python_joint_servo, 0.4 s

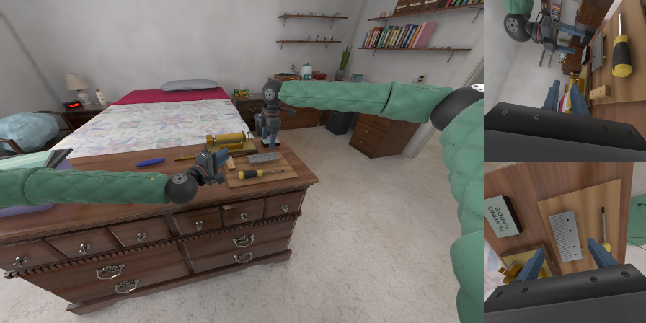R joints 105 44 -100 103 100 -87 -39, 776 -188 109, 0 0 -100, -99 -12 0, 82. L joints 85 49 -100 139 -17 -54 8, 650 5 132, 80 -60 0, 0 0 -100, 22. Torso joints 450. Base. Head -6 35. Camera 143 -9 462, 81 -8 -58, -10 -100 0
right.servo_j([1.826, 0.766, -1.749, 1.794, 1.745, -1.527, -0.685])
right.gripper.move(0.082)
left.servo_j([1.488, 0.853, -1.740, 2.423, -0.293, -0.948, 0.134])
left.gripper.move(0.022)
torso.move(0.450)
base.move(0.000, 0.000, 0.000)
head.move(-0.098, 0.619)

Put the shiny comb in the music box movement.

right.servo_j([1.799, 0.784, -1.755, 1.805, 1.717, -1.509, -0.697])
left.servo_j([1.488, 0.852, -1.741, 2.423, -0.294, -0.948, 0.134])
